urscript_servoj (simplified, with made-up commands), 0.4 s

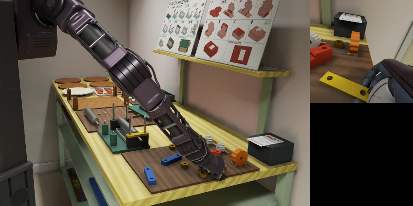R joints -20 60 -20 54 34 9 89, 292 -575 8, 41 26 -87, 53 -85 0, 14, tips 15 20 91, 14 57 91, 5 36 62, -8 34 55, -18 33 50. Torso joints 871. Base. Camera -577 -860 486, 83 49 -26, 51 -86 3
servoj([-0.3546, 1.0436, -0.3463, 0.9464, 0.5865, 0.1491, 1.5616])
rq_move(212)
set_thumb([0.015, 0.020, 0.091])
set_index([0.014, 0.057, 0.091])
set_middle([0.005, 0.036, 0.062])
set_ring([-0.008, 0.034, 0.055])
set_little([-0.018, 0.033, 0.050])
set_torso([0.871])
set_base([0.000, 0.000, 0.0000])

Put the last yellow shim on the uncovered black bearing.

servoj([-0.3522, 1.0424, -0.3493, 0.9444, 0.5860, 0.1499, 1.5627])
rq_move(255)
set_thumb([0.014, 0.028, 0.088])
set_index([0.015, 0.048, 0.089])
set_middle([0.005, 0.036, 0.061])
set_ring([-0.008, 0.034, 0.054])
set_little([-0.018, 0.033, 0.049])
